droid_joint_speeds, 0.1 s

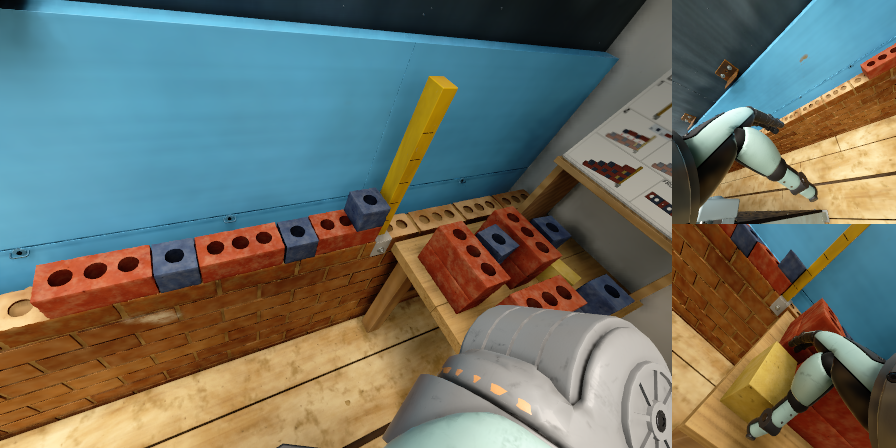R joints -44 10 58 88 120 -62 -57, -23 -597 632, 12 -5 -99, 91 -40 13, 81, tips 13 -21 97, 18 99 98, 3 100 99. L joints -64 82 118 114 145 -105 48, 317 458 1120, 0 0 -100, -100 0 0, 81, tips 13 10 103, 18 -89 104, 3 -90 105. Torso joints 139. Base. Head -49 38. Camera 185 -65 1245, 34 -59 -73, -73 -66 20

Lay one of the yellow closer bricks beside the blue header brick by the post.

[0.13, 0.00, 0.00, -0.20, 0.01, 0.00, -0.16, 0.00, 0.000, 0.000, 0.000, 0.000, 0.000, 0.000, 0.000, 0.000, 0.000, 0.00, 0.00, 0.00, 0.00, 0.00, 0.00, 0.00, 0.00, 0.000, 0.000, 0.000, 0.000, 0.000, 0.000, 0.000, 0.000, 0.000, 0.000, 0.000, 0.000, 0.00, 0.00, 0.00]
